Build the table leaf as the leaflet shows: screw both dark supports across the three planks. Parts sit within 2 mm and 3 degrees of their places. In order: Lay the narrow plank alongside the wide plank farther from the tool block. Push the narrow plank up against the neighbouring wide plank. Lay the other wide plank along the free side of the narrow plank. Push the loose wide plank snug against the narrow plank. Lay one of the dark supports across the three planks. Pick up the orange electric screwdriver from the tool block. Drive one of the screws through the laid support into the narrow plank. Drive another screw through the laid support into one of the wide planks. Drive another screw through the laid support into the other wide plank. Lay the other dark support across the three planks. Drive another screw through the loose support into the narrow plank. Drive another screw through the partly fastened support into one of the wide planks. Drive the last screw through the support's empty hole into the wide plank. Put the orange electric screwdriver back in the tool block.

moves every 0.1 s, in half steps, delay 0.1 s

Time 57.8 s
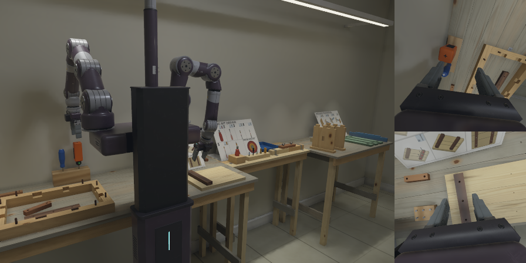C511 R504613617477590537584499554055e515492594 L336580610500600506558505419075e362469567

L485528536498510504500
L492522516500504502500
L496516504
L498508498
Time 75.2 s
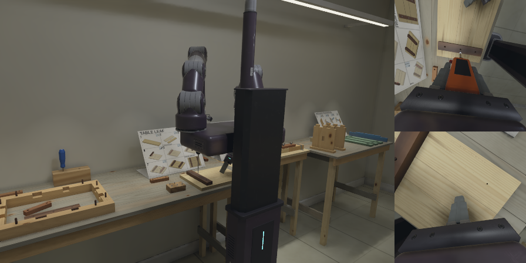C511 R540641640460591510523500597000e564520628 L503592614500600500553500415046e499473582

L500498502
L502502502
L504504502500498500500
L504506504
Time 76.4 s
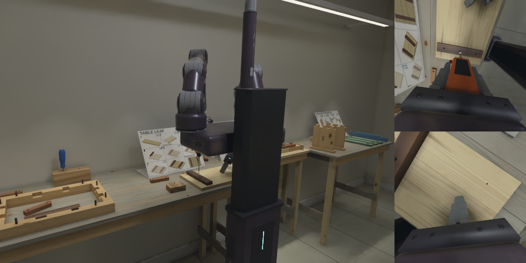C511 R540641640460591510523500597000e564520628 L504596615500600500554500416046e500476584

L500506502
L498508500
L498506500
L500504500
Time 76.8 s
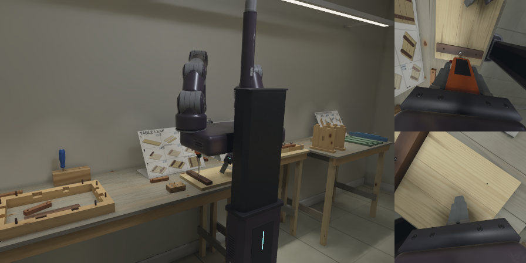C511 R540641640460591510523500597000e564520628 L504598615500600500554500416046e500478586

L500504500
hold
hold
hold
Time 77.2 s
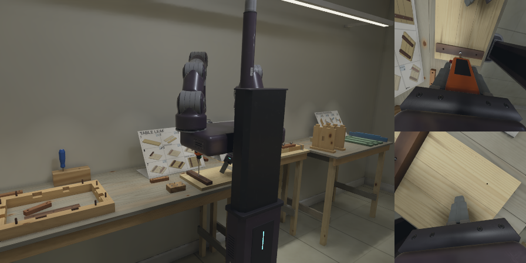C511 R539641640460591510523500597000e564520628 L504599615500600500554500416046e500479586

L500500502
L500506502
L500510500
L500512500
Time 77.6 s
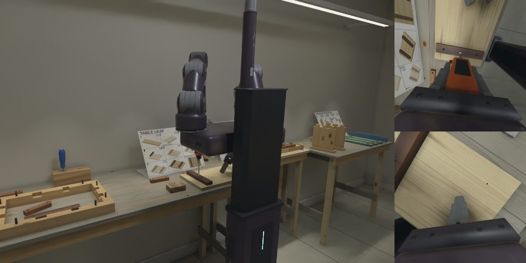C511 R539641640460591510523500597000e564520628 L504600615500600500554500416046e500479587

L500512500
L498516498
L498518498500500500500
hold
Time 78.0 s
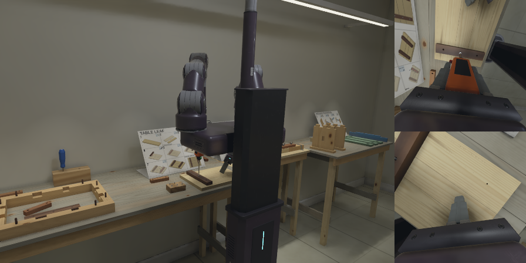C511 R540641640459591510523499597000e564520628 L504601615500600501554500416046e500480587

L498518500
L498520500
hold
hold
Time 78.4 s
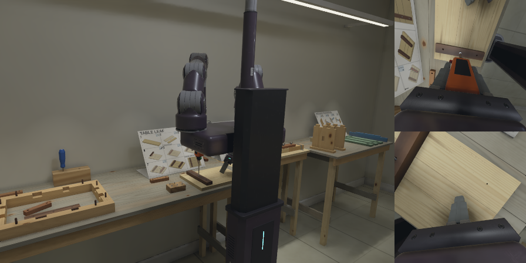C511 R540641640459591510523499597000e564520628 L504601615500600500554500416046e500480587

hold
hold
hold
L498518502
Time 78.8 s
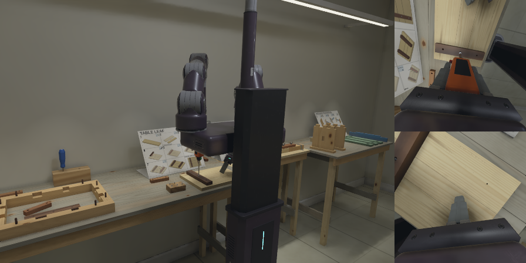C511 R540641640459591510523499597000e564520628 L504601615500600500554500416046e500481587

hold
L500518500
L500518500
L498518502
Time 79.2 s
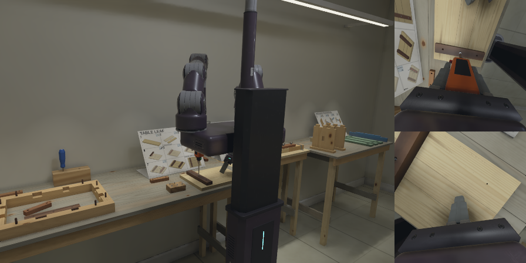C511 R540641640459591510523499597000e564520628 L504602615500600500555500416046e500481588

L498518502
hold
L500518500
L500518500
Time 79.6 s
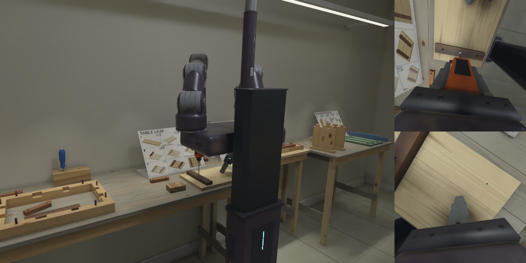C511 R540641640459591510523499597000e564520628 L504602615500600500555500416046e500481588

L498520502
hold
hold
hold
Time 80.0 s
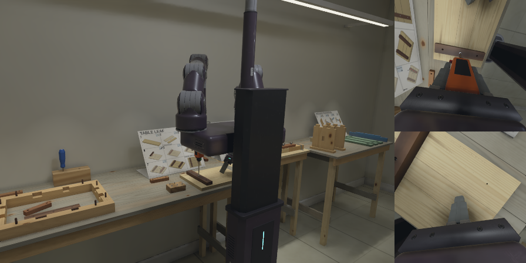C511 R540641640459591510523499597000e564520628 L504602615500600500555500416046e500482588

L500518500
L498518500
L498518500
L498520500
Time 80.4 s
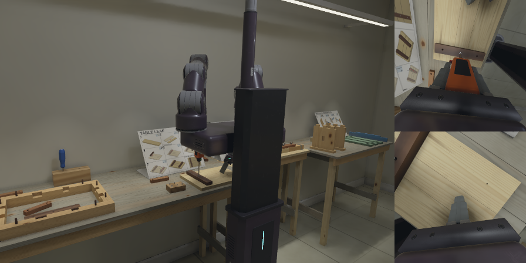C511 R540641640459591510523499597000e564520628 L504603615500600500555500416046e500482588

hold
hold
hold
L498518500
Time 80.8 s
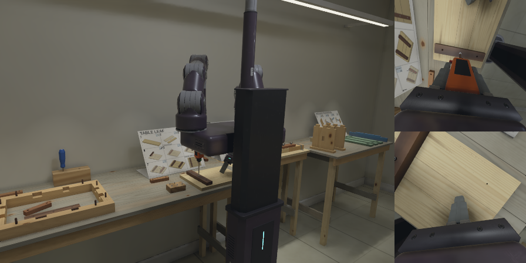C511 R540641640459591510523499597000e564520628 L504603615500600501555500416046e500482588

L498518500
L498520500
hold
hold
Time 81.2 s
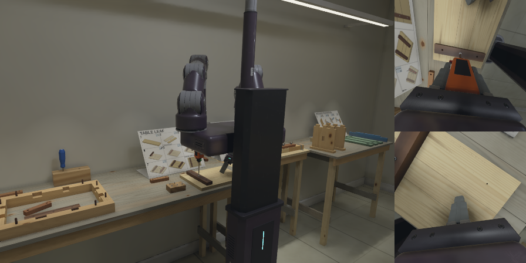C511 R540641640459591510523499597000e564520628 L504603615500600501555500417046e500482588

hold
hold
L496520500
hold
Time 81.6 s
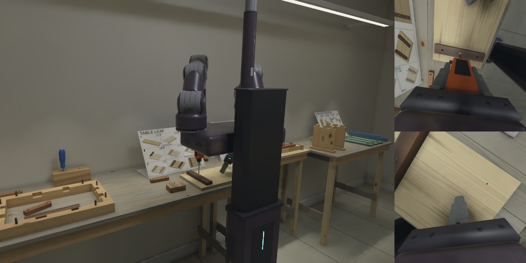C511 R540641640459591510523499597000e564520628 L504604615501600501556500417046e500482589

hold
hold
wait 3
L498508500
L498498500
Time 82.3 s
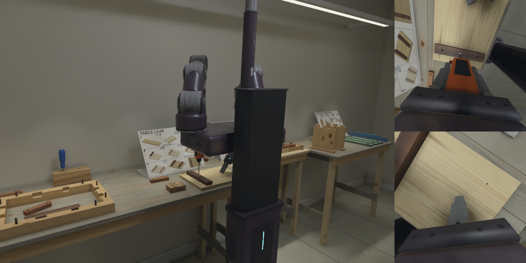C511 R540641640459591510523499597000e564520628 L504604615501600501556500417046e500483589

L496484498
L492470494
L482462482
L473462469
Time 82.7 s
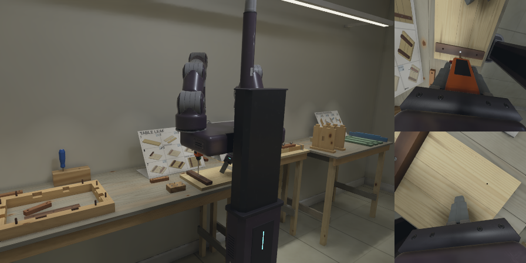C511 R540641640459591510523500597000e564520628 L503600614500600501554501416046e500480587

L457470451498502500500
L443478437
L433486427498502502500
L432492423
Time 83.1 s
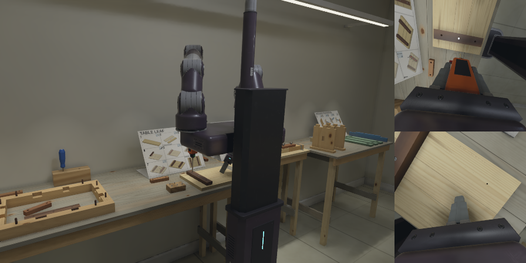C511 R540641640459591510523500597000e564520628 L493594602501600501553501415046e493472580

L439502429498502502500
L451512443
L465518461
L478518476
